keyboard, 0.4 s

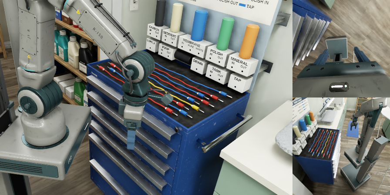R 3 507 625, 0 100 0, -10 0 -99, 85. Base. Camera 588, 4 51 86, 100 -8 0

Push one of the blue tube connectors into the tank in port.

> s1 B 0 0 9.7
